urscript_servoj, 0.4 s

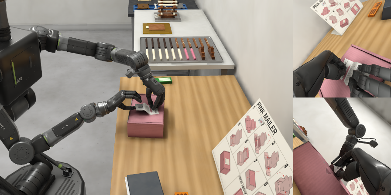R joints 33 8 -44 95 -26 -14 31, 583 89 113, 83 37 -43, 23 47 85, 21, tips 16 28 124, 21 64 126, 4 65 125, -12 64 122, -28 67 109. L joints 77 24 -61 72 54 -72 30, 654 111 94, -6 -7 -100, -98 21 5, 0, tips 14 -41 124, 22 -51 126, 4 -48 124, -12 -51 122, -28 -53 109. Torso joints 236. Base. Camera 954 -1036 896, -23 81 -54, 96 28 0
servoj([0.5798, 0.1382, -0.7676, 1.6560, -0.4603, -0.2474, 0.5452]) # right
rq_move(199) # right
set_thumb([0.016, 0.028, 0.124]) # right
set_index([0.021, 0.064, 0.126]) # right
set_middle([0.004, 0.065, 0.125]) # right
set_ring([-0.012, 0.064, 0.122]) # right
set_little([-0.028, 0.067, 0.109]) # right
servoj([1.3435, 0.4183, -1.0590, 1.2560, 0.9441, -1.2568, 0.5309]) # left
rq_move(255) # left
set_thumb([0.014, -0.041, 0.124]) # left
set_index([0.022, -0.051, 0.126]) # left
set_middle([0.004, -0.048, 0.124]) # left
set_ring([-0.012, -0.051, 0.122]) # left
set_little([-0.028, -0.053, 0.109]) # left
set_torso([0.236])
set_base([0.000, 0.000, 0.0000])

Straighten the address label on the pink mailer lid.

servoj([0.5076, 0.0143, -0.6766, 1.6927, -0.4870, -0.4422, 0.6004]) # right
rq_move(200) # right
set_thumb([0.015, 0.029, 0.124]) # right
set_index([0.021, 0.065, 0.125]) # right
set_ring([-0.013, 0.064, 0.121]) # right
set_little([-0.027, 0.066, 0.109]) # right
servoj([1.3385, 0.4179, -1.0610, 1.2517, 0.9444, -1.2541, 0.5289]) # left
set_thumb([0.014, -0.044, 0.123]) # left
set_index([0.022, -0.050, 0.125]) # left
set_middle([0.004, -0.049, 0.125]) # left
set_little([-0.028, -0.054, 0.109]) # left
set_base([0.000, 0.000, 0.0001])
